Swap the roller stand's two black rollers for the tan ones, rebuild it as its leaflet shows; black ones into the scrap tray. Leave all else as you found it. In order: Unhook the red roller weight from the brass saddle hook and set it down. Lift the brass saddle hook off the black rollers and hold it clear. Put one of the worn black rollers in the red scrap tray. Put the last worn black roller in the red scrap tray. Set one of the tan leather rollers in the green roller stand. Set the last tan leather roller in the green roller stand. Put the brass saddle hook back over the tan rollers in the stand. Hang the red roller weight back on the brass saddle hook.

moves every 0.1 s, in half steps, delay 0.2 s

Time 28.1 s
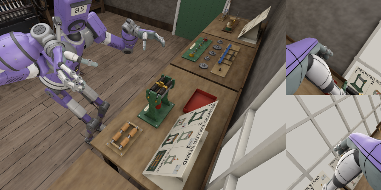C547 R457579351590541485488489401096t515488623i521606624m504606625r487607622e355588350 L519614458528538412404519478096t515512623i521394624m504394625r487393622e475663537

hold
B500502496
B501507487
B503514474
B504521460
B505527449
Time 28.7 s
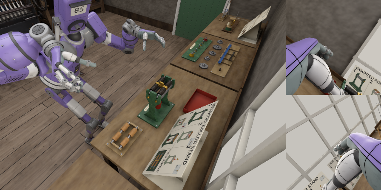C547 R454579350590540482485489402096t515488623i521606624m504606625r487607622e352588354 L520614455525538411404519482096t515512623i521394624m504394625r487393622e479663536

B506531442
B507533437
B508534434
B508534434
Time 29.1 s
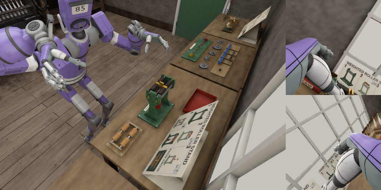C547 R441579351585540467469489406096t515488623i521606624m504606625r487607622e341588371 L523614444510538408402519498096t515512623i521394624m504394625r487393622e495663530

B507532437
B506529445
B505525453
B504519465
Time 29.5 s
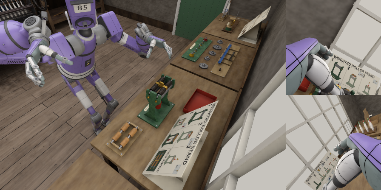C547 R427579355578540452452489413096t515488623i521606624m504606625r487607622e332588392 L525614430493538408403519516096t515512623i521394624m504394625r487393622e513663520

B503512476
hold
hold
hold
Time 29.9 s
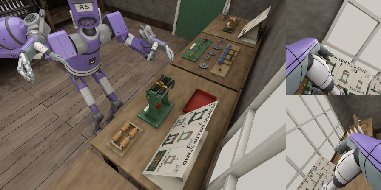C547 R422579357574541446446489417096t515488623i521606624m504606625r487607622e330588401 L525614425486538409405519523096t515512623i521394624m504394625r487393622e520663516

hold
hold
hold
hold
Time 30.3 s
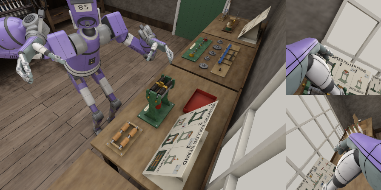C547 R422579356574541447446489416096t515488623i521606624m504606625r487607622e330588401 L525614425486538409405519523096t515512623i521394624m504394625r487393622e519663516

E502500
E518500
E547501
E582501
E612502
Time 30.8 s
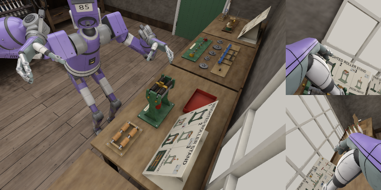C547 R422579356574541447446489417096t515488623i521606624m504606625r487607622e330588401 L525614425486538409405519523096t515512623i521394624m504394625r487393622e519663516

E628502
E628502
E610502
E578501
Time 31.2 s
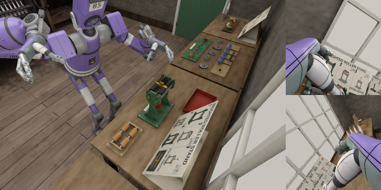C547 R422579356574541447446489417096t515488623i521606624m504606625r487607622e330588401 L525614425486538409405519523096t515512623i521394624m504394625r487393622e519663516

hold
hold
hold
hold
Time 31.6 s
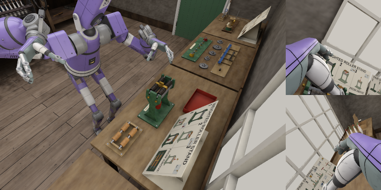C547 R422579356574541447446489417096t515488623i521606624m504606625r487607622e330588401 L525614425486538409405519523096t515512623i521394624m504394625r487393622e519663516

hold
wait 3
Re494486516
Re491476528
R497504499504502498500t500505501i500495501m500495500r500495500e492480526 L511506504500496500500t500495501i500505501m500505500r500505500
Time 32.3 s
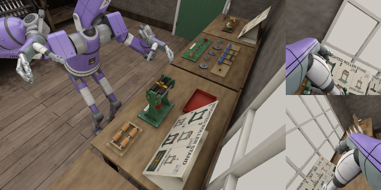C547 R422579356574541447446489416096t515488623i521606624m504606625r487607622e329587402 L525614425486538409405519523096t515512623i521394624m504394625r487393622e519663516

R492514493510506493500t500510501i500490501m500489500r500489500e495496509 L534518510498488501500t500490501i500510501m500511500r500511500
R488522484517510485500t500511501i500488501m500488500r500488500e497512493 L559530516496480502500t500489501i500512501m500512500r500512500
R483532477524512480500t500513500i500488500m500488500r500488500e498522486 L577542521496472502500t500487500i500512500m500512500r500512500
R480538476527514478500t500512500i500489500m500488500r500488500e499526485 L585548524497468504500t500488500i500511500m500512500r500512500
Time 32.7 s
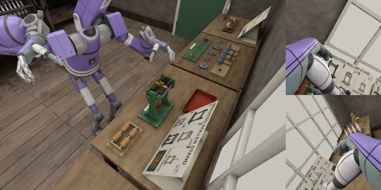C547 R420581355574540447443497418085t515497624i521596626m504597625r488597622e328586404 L531617427493537407403519515085t515503624i521404626m504403625r488403622e517666519

R480540476529516477500t500512500i500489500m500488500r500488500e500528482 L585550526497466504500t500488500i500511500m500512500r500512500
R482540480529518477500t500513500i500489500m500488500r500488500e502528481 L579558526497468504500t500495500i500502500m500502500r500506500
R482540482527518478500t500512500i500488500m500488500r500488500 L567568530495468504500t501482499i500509500m500504500r500505500
R483542484527518478500t500510500i500488500m500488500r500488500e499522489 L547582533496468506500t500497500i500503500m500504500r500503500
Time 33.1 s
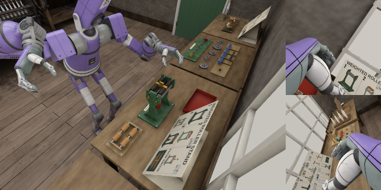C547 R416589350575538446436523427056t515511624i521582626m504583625r488582622e328592401 L549628432513535407402517493059t515490624i521416626m504416625r488416622e511672524

R486540485527518478500t500509500i500488500m500488500r500488500e499514494 L518590533497470508500t500489499i500507499m500505499
R487540486527518478500t500509500i500494500m500495500r500495500e499522489 L493596532500476509500t499505500i500499500m500503500
R488542488527518478500t500503500i500495500m500495500r500496500e502528486 L472596529500480509500i500499500
R489542492527520478500t500503500r500498500e504528485 L456594523500484509500
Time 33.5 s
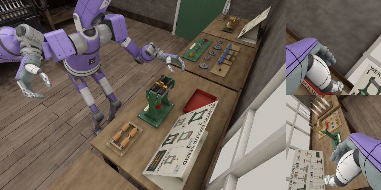C547 R413598347574537444433547442031t515523624i521568626m504569625r488569622e328597398 L555646439530535411405511472045t515481624i521422625m504420625r488419622e497683528

R492542493527520478500t500502499i500497499e505524487 L443590516501484511500
R496542495527520478500t501509498i500494499m500497499e505524487 L436582502503482512500
R496540497527520478500t500501500i500499500m500499500 L430572483506478513500
R499544498528520480500t500504499i500498499m500498499 L422562462508476512500e421530436
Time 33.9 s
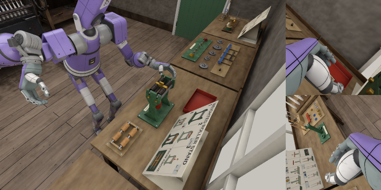C547 R412606345572536441436567463023t515528624i521565625m504566625r488567622e329603395 L545665443538538415408505461052t515486624i521420625m504420625r488419622e477691530

R502542499528520480500t499497501i500503500m500501500 L418544444510474511500e462516425
R506542504528522480500 L421528431510474511500e501506413
R510540506528522480500i500503501 L424514423510472511500e522496397
R512540506527522483500e516530479 L433506425511476508500e518490394
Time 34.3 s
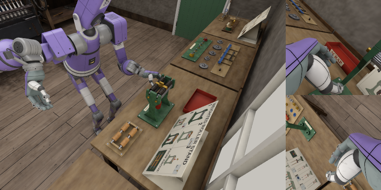C547 R412615345569538438444582487022t515528624i521565625m504566625r488567622e330607393 L529675433549546426417500445052t515486624i521420625m504420625r488419622e467696515

R515536508527522483500e524544471 L445502435510480506500e496488404
R519536511529522482500e532554465 L461502456507486505500e485492432
R521534512529522482500e534552468 L482500480
R530530517529522482500
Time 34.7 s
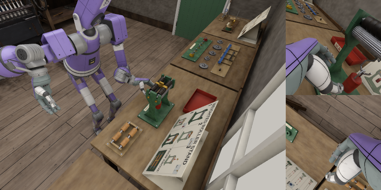C547 R414623347564542435455588513024t515527624i521566625m504566625r488567622e334614387 L517676420557553437426500433052t515486624i521420625m504420625r488419622e467694496

R534532519530522484500
R535528519528524484500e544530472 L502500499
R541524520528524484500e545522474
R545522525529524486500e543516475
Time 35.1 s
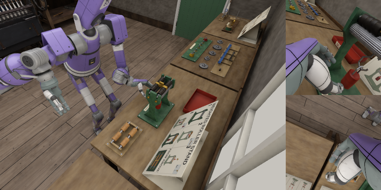C547 R421630350558548434470588537024t515527624i521566625m504566625r488567622e343623381 L517676420557553437426500432052t515486624i521420625m504420625r488419622e467694494

R550518525527522487500e546514476
R555514527529524486500e551510476
R560510529529524486500e555508476
R567506532530524488500e559500476
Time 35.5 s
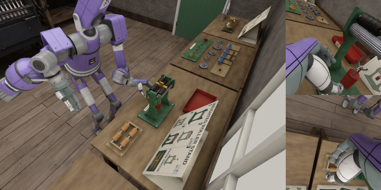C547 R431634356552556435487580558024t515527624i521566625m504566625r488567622e353626376 L517676420557553437426500432052t515486624i521420625m504420625r488419622e467693494

R570502535530524488500e567502477
R573498536528524489500e570506480
R578496538528524489500
R584492542530524488500
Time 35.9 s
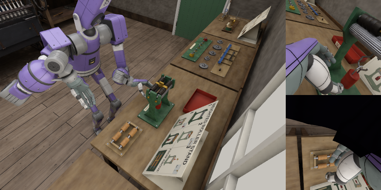C547 R445635363546565439505566575024t515527624i521566625m504566625r488567622e367627371 L517676420557553437426500432052t515486624i521420625m504420625r488419622e467693494

R588490544531524490500
R589488546529524491500
R590484550529526491500
R593482551531526490500
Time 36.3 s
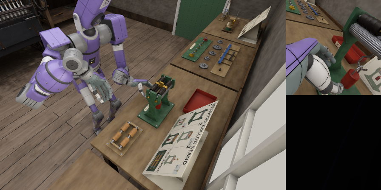C547 R463633372540574447523548585024t515527624i521566625m504566625r488567622e385628368 L517676420557553437426500432052t515486624i521420625m504420625r488419622e467693495

R596482552531524492500
R596482552531524492500
R597482555531524492500
R597482554529524491500
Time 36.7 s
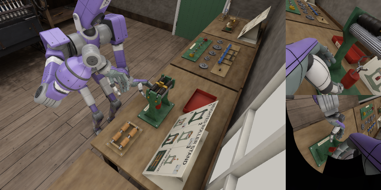C547 R483630384536583458541526587024t515527624i521566625m504566625r488567622e404628370 L517676420557553437426500432052t515486624i521420625m504420625r488419622e467693495

R599482555529524491500
R598482553529526491500
R599482550529526491500
R590486544527522492500
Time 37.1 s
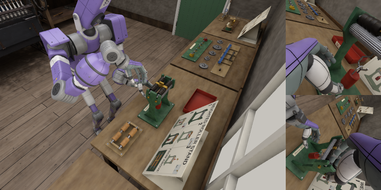C547 R503626395534589470558506582024t515527624i521566625m504566625r488567622e420626376 L517676420557553437426500432052t515486624i521420625m504420625r488419622e467693495

R575490535521518492500
R548492521514512493500
R522496509
R504500500501502497500
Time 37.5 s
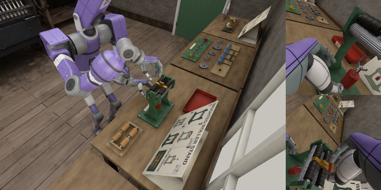C547 R519624404534592480568491573024t515527624i521566625m504566625r488567622e431625382 L517676420557553437426500432052t515486624i521420625m504420625r488419622e467693495

hold
hold
L513512489
L526522476
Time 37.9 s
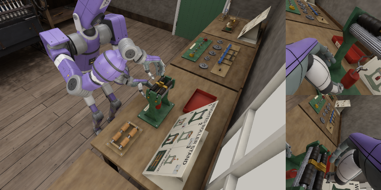C547 R520624404535592480569490572024t515527624i521566625m504566625r488567622e431625382 L517676420557553437426500433052t515486624i521420625m504420625r488419622e467693495

L533524467
L533520467
L532514469
L528510471
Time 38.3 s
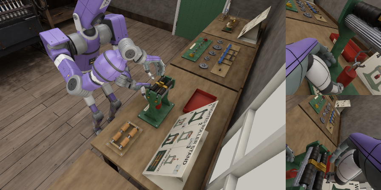C547 R520624404535591480569490572024t515527624i521566625m504566625r488567622e431625382 L523681414557553437426500432052t515486624i521420625m504420625r488419622e469692492

L526506472
L521506474e518492482
L515502484
hold
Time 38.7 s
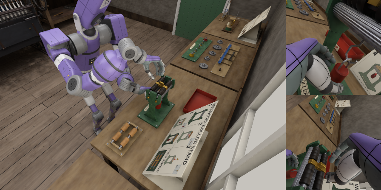C547 R519624404535591480569490572024t515527624i521566625m504566625r488567622e431625382 L528682408557553437426500432052t515486624i521420625m504420625r488419622e472690487

hold
Lt500497500i500503500m500503500r500503500
Lt500495500i500505500m500505500r500505500
Li500505500m500505500r500505500
Lt500496500i500505500m500505500r500505500
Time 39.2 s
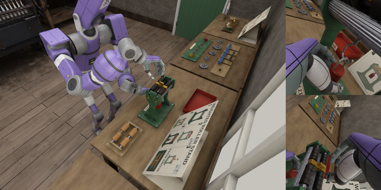C547 R519624404535591480568490572024t515527624i521566625m504566625r488567622e431625382 L529683407557553437426500433049t515485624i521421625m504421625r488420622e473690487

Lt500496500i500505500m500505500r500505500
Li500505500m500505500r500505500
Lt500496500i500505500m500505500r500505500
Lt500496500i500505500m500505500r500505500
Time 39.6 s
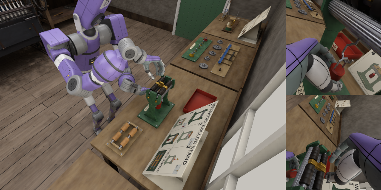C547 R519624404535591480568490572024t515527624i521566625m504566625r488567622e431625382 L529683407557553437426500433038t515480624i521427625m504428625r488427622e473690487

Lt500499500i500505500m500505500r500505500
Lt500497499i500502499m500501499r500505500
Lt501489498i500505499m500502499r500504500
Lt501481496i500508498m500503498
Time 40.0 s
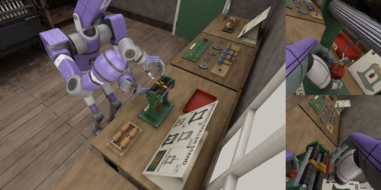C547 R519624404535591480568490572024t515527624i521566625m504566625r488567622e431625382 L529683407557553437426500433033t515479625i521432626m504432626r488433622e473690487

R503502501 L499498498t501481495i500510497m500505498
R513512505502494504500 L498484496t501482496i499512497m500507498r500502500
R527524509503488507500 L494472492t502482496m500508498e515490486
R534532510504484509500 L487472482499500498500r500503499e524486482
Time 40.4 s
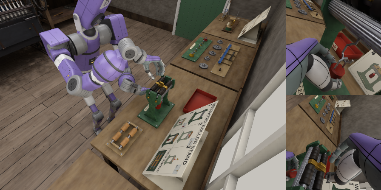C547 R520624404535592480568490572024t515527624i521566625m504566625r488567622e432625383 L529682407557553438426500433030t514476624i521431625m504431625r488436622e473690486

R534534510504484509500 L482486476r500503499e514488478
R527532509501488506500 L483512479e497496488
R519528507500492504500 L489532487e490502503
R511528504 L496542495e490506511
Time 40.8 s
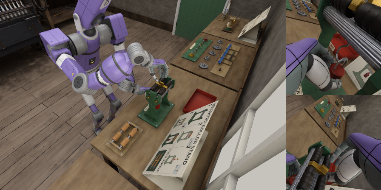C547 R527631406531594487561491579024t515527624i521566625m504566625r488567622e438625388 L526679403557553437426500432030t514477624i520432625m504432625r487438621e475688483

R507526501501498502500 L497544499e493508514
R503524501 L498536501
R501522502 L498524501
R500516500 L501510502
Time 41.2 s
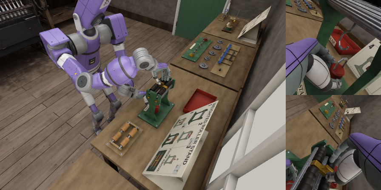C547 R529637407529595488558492581024t515527624i521566625m504566625r488567622e439627389 L525688402557553437426500433030t514477624i520432625m504432625r487438621e474689485

R500506500
hold
Rt500503500i500497500m500498500r500497500 L500502500t501485497i500508498m500505499r500501500
Rt500505500i500495500m500496500r500495500 Lt500495499i500503499m500502499r500501500
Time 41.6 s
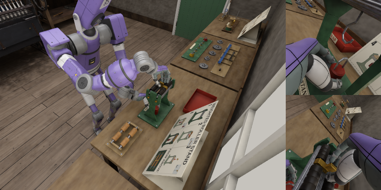C547 R529639407529595488558492581024t515527624i521566625m504566625r488567622e439629389 L525690402557553437426500433030t515477624i520432625m504432625r487438621e473689486

Ri500495500r500495500 Lt500501500i500499500m500499500r500499500
Rt500504500i500495500m500496500r500495500 Lt500501500i500498500m500498500r500498500
Rt500504500i500495500m500496500r500495500 Lt500501500i500498500m500497500r500497500
Rt500504500i500495500m500496500r500495500 Lt500501500i500497500m500497500r500497500
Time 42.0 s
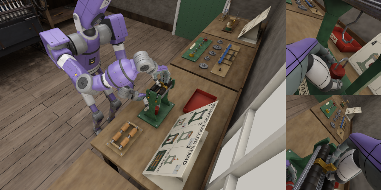C547 R529639407529595488558492581016t515532624i521562625m504563625r488562622e439629389 L525690402557553437426500433033t515480625i521431625m504431625r487438621e473689485

Rt500504500i500494500m500496500r500494500 Lt500505500i500494500m500494500r500492500
Rt500504500i500494500m500496500r500494500 Lt500508500i500491500m500491500r500488500
Rt500502500i500499499m500496500r500494500 Lt500505500r500487500
Rt500499500i500500499m500495500 Lr500491500
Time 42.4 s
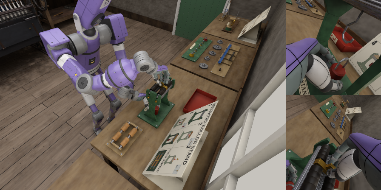C547 R529639407529595488558492581007t515536624i521556626m504558625r488556622e439629389 L525690402557553437426500432041t515482625i521427625m503426625r487432621e473689486

Rt501506498i500495498m500500499r500497500 Lr500495500
Rt501513496i499491498m500499499
Rt502520493i499488497m500497498
Rt502520493i499488496m500496498
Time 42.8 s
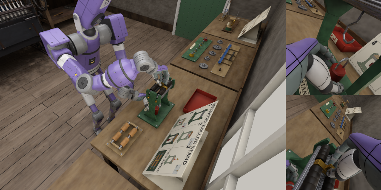C547 R529639407529595488558492581005t515535625i521555625m504556625r487551622e439629389 L525690402557553437426500433051t515486625i521421625m503420625r487421621e473689486

Ri499487495m500495498r500499500
Rm501494497
hold
Ri499487495
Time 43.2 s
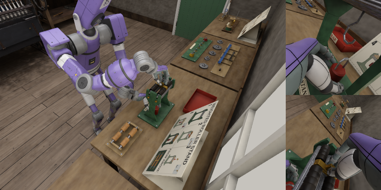C547 R529639407529595488558492581003t515537624i521554626m504557625r487550622e439629389 L525690402557553437426500433051t515486625i521421625m503420625r487420621e473689486

hold
R500498500t503517494m500495498 L497500504
R500482500t502515495i499489496m500496499 L483494519
R500462500t502513495i499490496 L467486538t500496500i500503500m501503500r500503500
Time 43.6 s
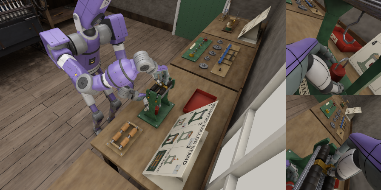C547 R529639407529595488558492581003t515537624i521554626m505556625r487549622e439628389 L525690402557553437426500433051t515486625i521421625m503420625r487420621e473689486

R497446499t502512496m500497498 L461482554502502499500t500494500i500505500m501505500r500505500
R496436495t502511496i499491496m500497498 L469480566504504500500m500505500e497516555
R493420490t502511497i500492497 L503478576512512501500t500495500i500505500m500505500r500505500e524512568
R490406485 L540476583521520501500t500499500i500501500m500501500r500504500e547504580
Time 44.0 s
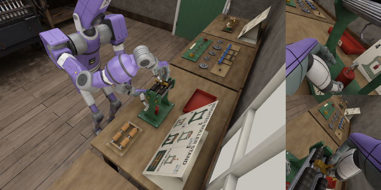C547 R528629406529595488558493581004t515537624i521554626m504556625r487549622e440622389 L518687413556554437425501434042t515482625i521425625m504425625r487424621e471693494

R483400477t502510497m500498499 L561472586525524501500t500495499i500503500m500501500e562494588
R473406466 L566468582527526500500t500498500m500502500e570482586
R455432444500504500500 L567458570526528499500t500497500m500501500e575472577
R440462426500506500500 L562448555525530497500t500494499i500504499m500503499e575464564
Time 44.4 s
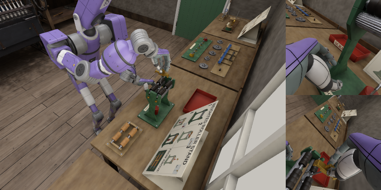C547 R525609402529595488558492581004t515536625i522554626m504557625r488549622e441608391 L528681430546564438415510448035t515478624i521428625m504427625r487428621e483692512

R433482415500506500500 L555434540523532493500t500499500i500501500m500501500e576458548
R432492413499506498500e437498452 L548422526523532491500t500501500m500501500e577452532
R432502413498506496500 L542414513521532492500e575448513
R434510412497504493500 L539406503518532491500i500499500e573442500
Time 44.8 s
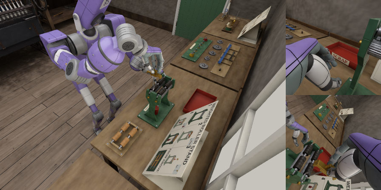C547 R512604385529595487562492578004t515536625i522554626m504557625r488549622e431606383 L539669439535573441407521471031t515475624i521430625m504429625r487428621e498683522

R440524411497502493500 L535406499518534491500e569440496
R444532411496500491500 L533406495517534490500e567436492
R445536413494498487500 L529410491517532490500e560436487
R445540413493498486500 L521416488518532491500
